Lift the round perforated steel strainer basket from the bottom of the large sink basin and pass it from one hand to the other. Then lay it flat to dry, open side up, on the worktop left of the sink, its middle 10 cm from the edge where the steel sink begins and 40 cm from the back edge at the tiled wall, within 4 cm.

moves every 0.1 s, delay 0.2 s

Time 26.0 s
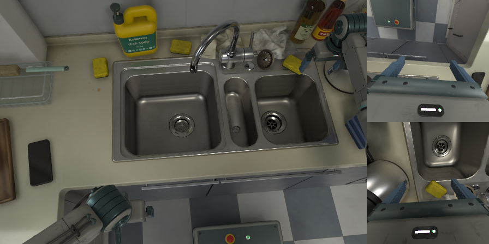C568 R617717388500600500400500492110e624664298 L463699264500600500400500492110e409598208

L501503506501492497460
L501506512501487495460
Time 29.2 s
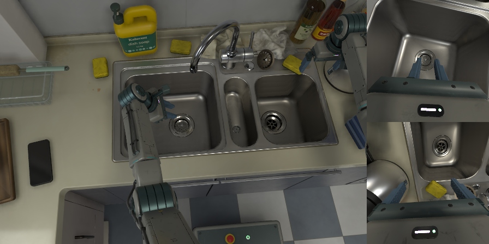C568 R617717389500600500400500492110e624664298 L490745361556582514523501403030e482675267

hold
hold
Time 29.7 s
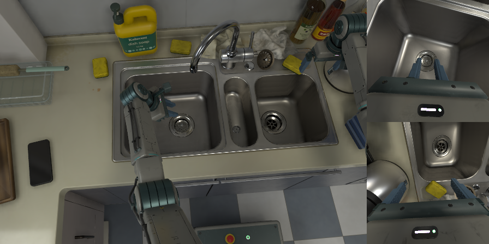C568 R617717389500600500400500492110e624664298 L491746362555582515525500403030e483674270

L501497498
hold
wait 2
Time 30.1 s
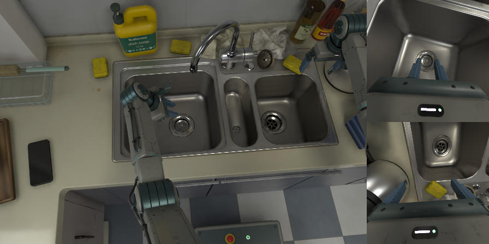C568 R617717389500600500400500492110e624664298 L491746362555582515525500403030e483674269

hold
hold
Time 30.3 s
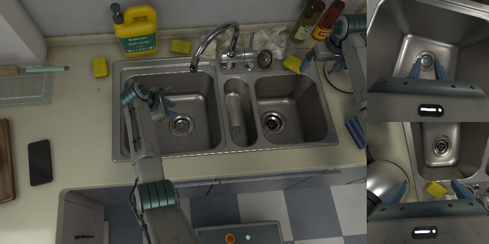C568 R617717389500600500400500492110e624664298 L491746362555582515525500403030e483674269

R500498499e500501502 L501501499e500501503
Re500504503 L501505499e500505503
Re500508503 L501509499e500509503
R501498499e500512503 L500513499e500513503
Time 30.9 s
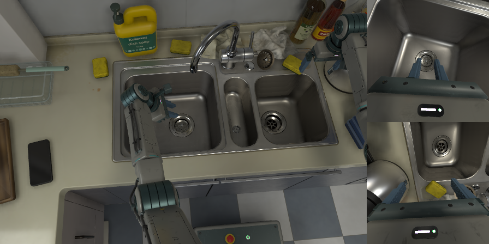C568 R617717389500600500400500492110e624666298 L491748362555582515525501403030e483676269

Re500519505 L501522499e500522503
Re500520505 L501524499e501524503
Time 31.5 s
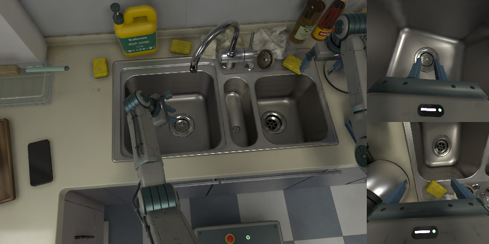C568 R617716389500600500400500492110e624676299 L491760362556582515525500403030e483687269

R500499499e499518506 L501523499e501523503
Re499515506 L501521499e501520503
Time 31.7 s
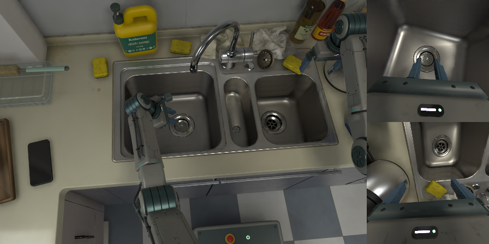C568 R617716389500600500400500492110e624679300 L491764362556582515525500403030e483692269

R500499499e500513506 L501518498e501517503
Re500510505 L500514498e500514503
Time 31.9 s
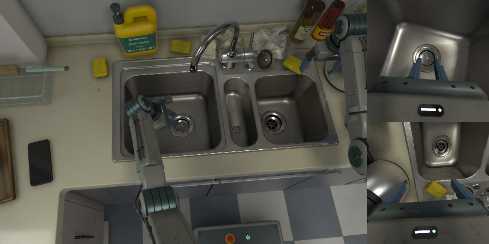C568 R617717389500600500400500492110e624683300 L491768362556582515525500403030e483696269

R501500498 L500511499e500510503
L500506499e500506504
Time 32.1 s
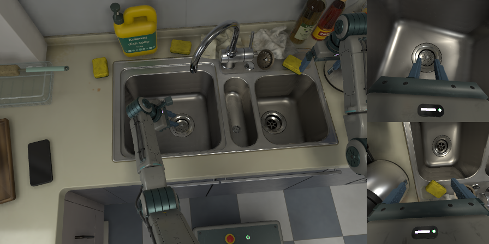C568 R617716389500600500400500492110e624685301 L491771362556582515525500403030e483699269

hold
hold
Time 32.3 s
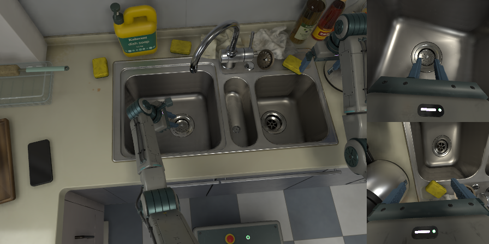C568 R617717388500600500400500492110e624687302 L491773362556582515525500403030e483702269

hold
R500499499 L504507500500498500500
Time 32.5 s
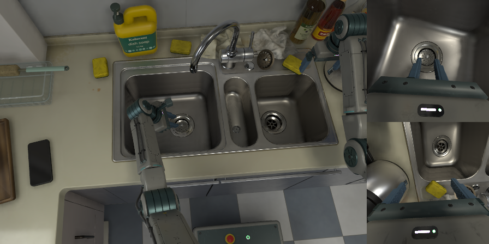C568 R617717388500600500400500492110e624688302 L491774362556582515525500403030e483703269

L507516501500496500500
L512527502500492500500
L514533504500490500500
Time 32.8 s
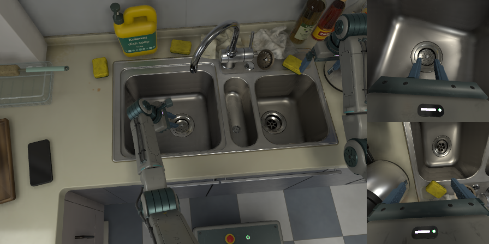C568 R617717388500600500400500492110e624688302 L491774362555582515525500403030e483703269

L514533504500490500500
L513528504500492501500
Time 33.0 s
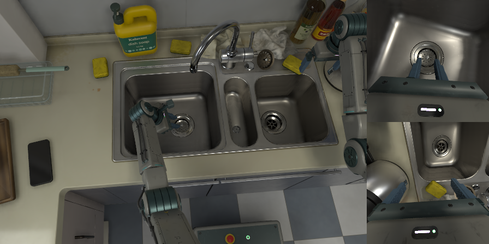C568 R617717388500600500400500492110e624688302 L493778362555582517529500404030e484703270

L511522504500495501500
L509517502
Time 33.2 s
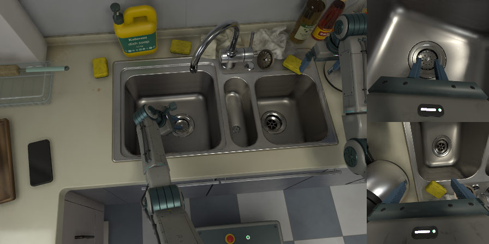C568 R617717389500600500400500492110e624688302 L495784363554582520534500406030e486702272

L505510501
hold
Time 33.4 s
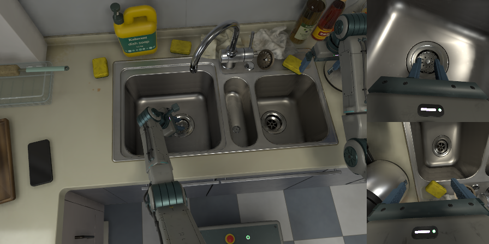C568 R617717389500600500400500492110e624688302 L497789364553582522538500407030e488701274

hold
L501498499500500500470
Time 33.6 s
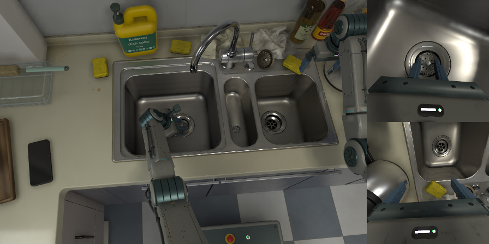C568 R617717389500600500400500492110e624688302 L498791364553582522538500408030e489699277

hold
hold
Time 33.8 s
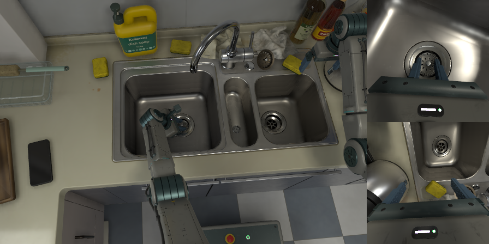C568 R617717389500600500400500492110e624688302 L498792365553582522538500408030e489699277

hold
hold
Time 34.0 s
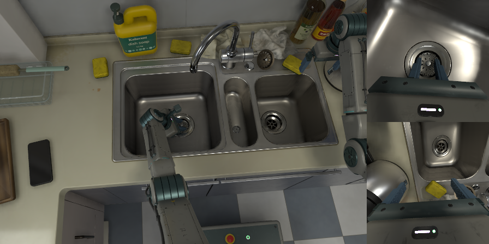C568 R617717388500600500400500492110e624688302 L498792365553582522538500408030e489698278

hold
hold
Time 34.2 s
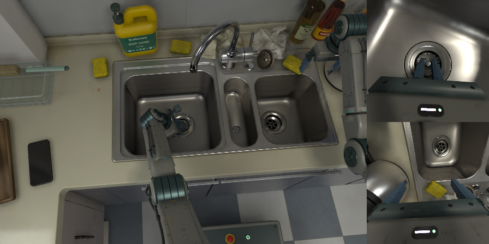C568 R617717388500600500400500492110e624688302 L498792365553582522538500408011e489698278

hold
hold
L501497498
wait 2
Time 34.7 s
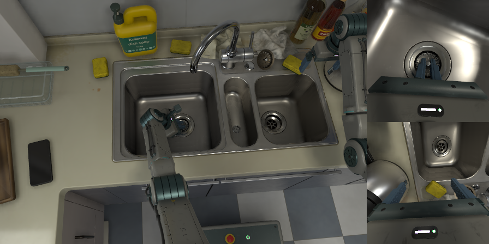C568 R617717389500600500400500492110e624688302 L498792365553582522538500408010e489698278

L500497498
hold
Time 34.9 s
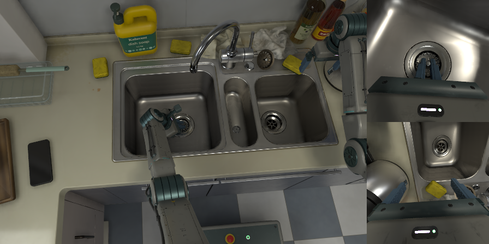C568 R617717389500600500400500492110e624688302 L499792364553582522539500408010e489699277

hold
hold
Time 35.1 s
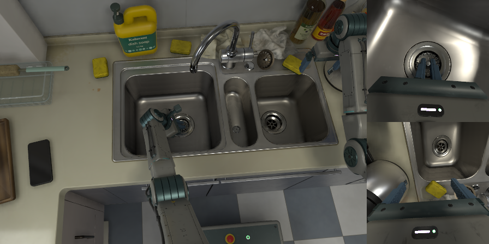C568 R617717388500600500400500492110e624688302 L499792364553582522538500408010e489699277

hold
R501495499e500494502 L501494498e500494502
R501488499e500487502 L501487498e500487502
R501478499e500479502 L501478499e500479502
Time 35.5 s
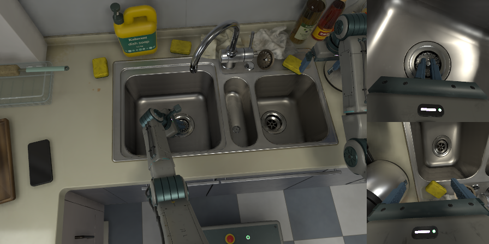C568 R617717389500600500400500492110e624688302 L498792364553582522538500408010e489699277

R500470499e500473503 L501469498e500477499
R500466498e500470503 L500466498e500475497
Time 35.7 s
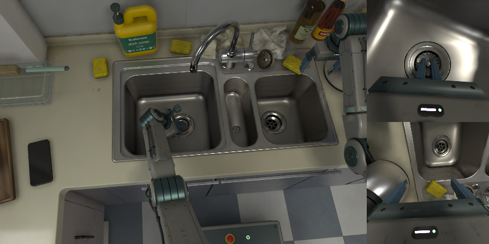C568 R617716389500600500400500492110e624687302 L498790364553582522539500408010e489698276

R500468498e500470502 L500467498e500474499
R500471499e500471502 L500470498e500471502
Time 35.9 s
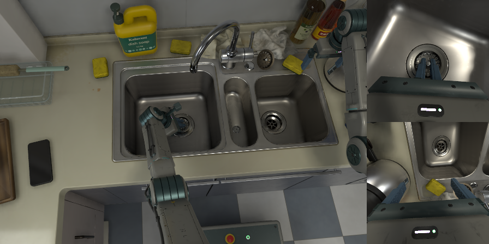C568 R617711389500600500400500492110e624683302 L499786364553582522538500408010e489695276

R500472499e500471502 L501470499e500471503
R501473499e500471502 L501471499e500470504
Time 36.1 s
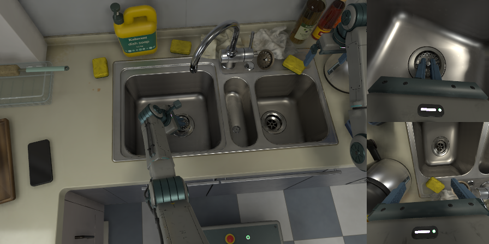C568 R617706388500600500400500492110e624678302 L498781364553582522539500408010e489691275

R501472499e500471501 L501472499e500470504
R501472499e500472502 L501472498e500470505
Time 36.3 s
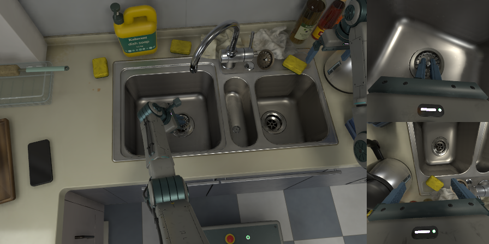C568 R617701389500600500400500492110e624674302 L498776364553582522539500408010e489687275

R500472499e500471502 L501472499e500470505
R500476499e500473501 L500475499e500468508
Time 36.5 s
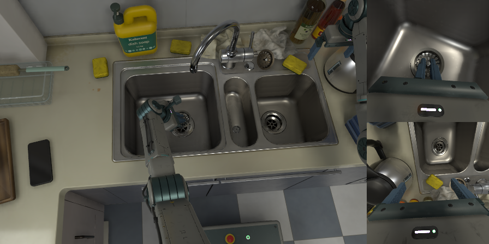C568 R617697389500600500400500492110e624670302 L498772364553582522539500408010e489683275

R500483499e500477500 L500482499e500469512
Le500478511
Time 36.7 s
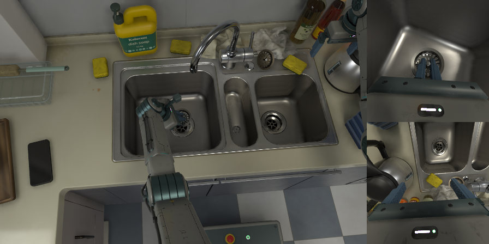C568 R617693389500600500400500492110e624665302 L499768364553582522539500408010e489678275

hold
hold
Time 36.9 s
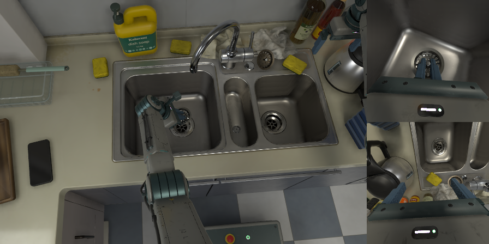C568 R617689389500600500400500492110e624661302 L498764364553582522538500408010e489674276

hold
hold
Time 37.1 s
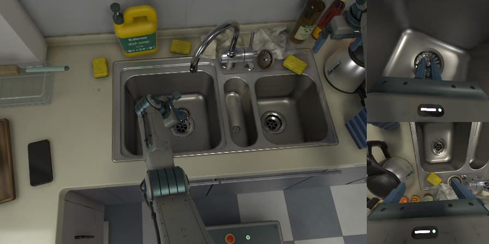C568 R617689389500600500400500492110e624660302 L498764364553582522538500408010e489671277

R501498498
R500499497 L501496498
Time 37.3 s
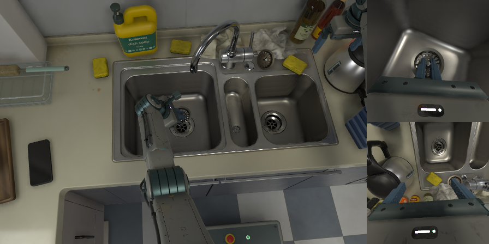C568 R617689389500600500400500492110e624660302 L498764364553582522538500408010e489671277

R496504493499503502500 L503492496
R491511488497507504500 L506485493500501500500
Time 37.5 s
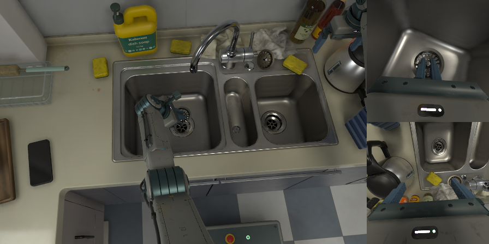C568 R617689389500600500400500492110e624660302 L498764364553582522538500408010e489671277

R484519481495511507500 L510477489500502500500
R479524475493514509500 L514469486501503500500
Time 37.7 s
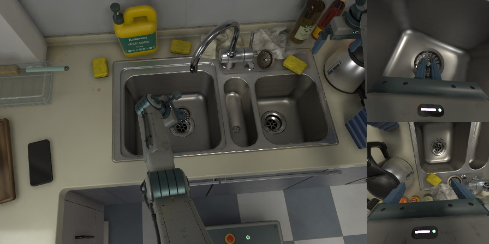C568 R616690388499600499400499493110e624660302 L499763364553582522538500408010e489672276

R475526471491517511500 L517463483501504500500
R474528468490518511500 L519460481500504499500
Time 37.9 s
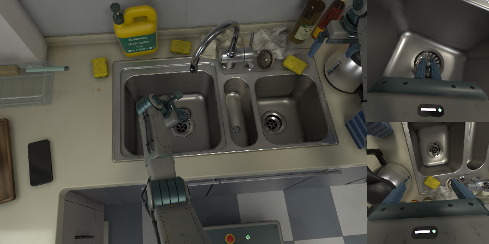C568 R613693385495600496400495500110e624662300 L500759363553582521537500407010e490676271

R474527467490518511500 L522460479500505499500
R474526467490518511500 L524462477500506499500
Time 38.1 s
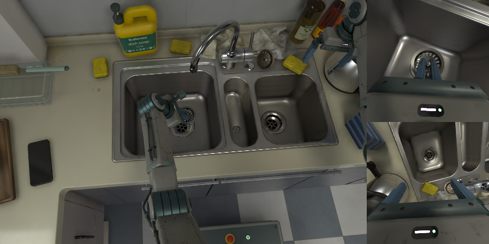C568 R609698380489599492401489510110e623665297 L503753360553582521535501406010e490680265

R474525466489518511500 L526464475500506500500
R474523465489518511500 L528467473500507500500
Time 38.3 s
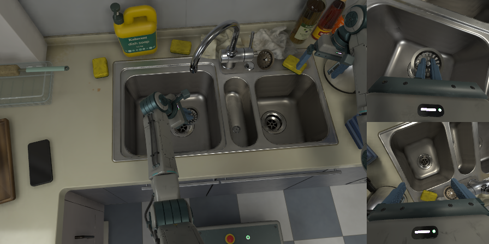C568 R605703375482598488403484521110e623668294 L507747357554582519533500406010e491683259

R474522464488517511500 L530471471500507500500
R474521464488517511500 L532474470500507499500
